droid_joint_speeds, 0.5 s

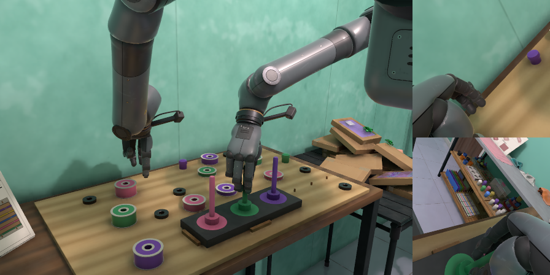R joints 63 45 -86 105 101 -46 -60, 424 1 95, 2 0 -100, -46 89 -1, 11, tips 17 33 123, 25 60 125, 6 60 124, -13 40 66. L joints 87 28 -142 62 17 -4 129, 704 106 82, 1 0 -100, -96 29 -1, 67, tips 17 -5 124, 27 -88 125, 6 -88 125, -13 -40 66. Torso joints 755. Camera -78 562 447, 72 -63 -31, -66 -75 0

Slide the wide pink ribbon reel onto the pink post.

[0.05, -0.30, 0.10, -0.39, 0.24, -0.67, -0.90, 0.96, 0.000, 0.008, 0.002, -0.001, 0.002, 0.000, 0.000, -0.001, 0.000, 0.000, 0.000, 0.000, 0.00, 0.00, 0.00, 0.00, 0.00, 0.00, 0.00, 0.30, 0.000, 0.000, 0.000, 0.000, 0.000, 0.000, 0.000, 0.000, 0.000, 0.000, 0.000, 0.000, 0.000]
